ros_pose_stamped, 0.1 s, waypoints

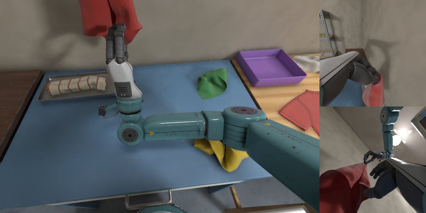R 518 50 1068, 94 -8 34, -34 3 94, 44, tips 15 18 124, 21 76 126, 4 77 125. L 579 84 1293, 75 1 -66, 1 -100 0, 0, tips 14 -36 126, 21 -50 126, 4 -51 126. Base. Head -6 54. Camera 178 -7 1262, 58 -6 -81, -10 -99 0
right_pose: {position: {x: 0.5178, y: 0.0500, z: 1.0676}, orientation: {x: 0.423, y: 0.387, z: 0.554, w: 0.603}}
right_gripper: {position: 0.0438}
right_thumb: {thumb_x: 0.0150, thumb_y: 0.0176, thumb_z: 0.1244}
right_index: {index_x: 0.0211, index_y: 0.0763, index_z: 0.1255}
right_middle: {middle_x: 0.0040, middle_y: 0.0766, middle_z: 0.1252}
left_pose: {position: {x: 0.5793, y: 0.0837, z: 1.2926}, orientation: {x: -0.911, y: -0.005, z: -0.413, w: 0.001}}
left_gripper: {position: 0.0000}
left_thumb: {thumb_x: 0.0139, thumb_y: -0.0361, thumb_z: 0.1256}
left_index: {index_x: 0.0205, index_y: -0.0502, index_z: 0.1255}
left_middle: {middle_x: 0.0043, middle_y: -0.0514, middle_z: 0.1259}
base: {forward: 0.0000, left: 0.0000, turn_left: 0.000}
head: {pan: -0.100, tilt: 0.948}

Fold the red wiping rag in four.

right_pose: {position: {x: 0.5278, y: 0.0490, z: 1.0716}, orientation: {x: 0.426, y: 0.389, z: 0.553, w: 0.601}}
right_thumb: {thumb_x: 0.0152, thumb_y: 0.0178, thumb_z: 0.1244}
right_middle: {middle_x: 0.0040, middle_y: 0.0768, middle_z: 0.1252}
left_pose: {position: {x: 0.5792, y: 0.0838, z: 1.2929}, orientation: {x: -0.911, y: -0.005, z: -0.413, w: 0.001}}
left_thumb: {thumb_x: 0.0168, thumb_y: -0.0569, thumb_z: 0.1185}
left_index: {index_x: 0.0197, index_y: -0.0402, index_z: 0.1214}
left_middle: {middle_x: 0.0046, middle_y: -0.0462, middle_z: 0.1231}
base: {forward: -0.0001, left: -0.0006, turn_left: 0.000}
head: {pan: -0.096, tilt: 0.948}
